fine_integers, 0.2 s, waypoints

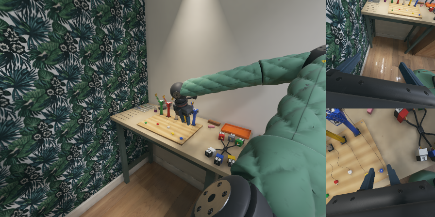R 398 -735 119, -10 -32 -94, -95 32 0, 35. L 830 -31 197, 1 -76 -65, -99 7 -11, 110. Camera 111 -81 477, 53 -77 -36, -82 -57 0
39829,-73495,11923,16621,-23164,2931,3503,82978,-3071,19720,16211,-18354,8567,11000

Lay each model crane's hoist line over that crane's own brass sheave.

40060,-73333,10926,14581,-24349,2558,4403,82986,-3073,19705,16201,-18346,8587,11000
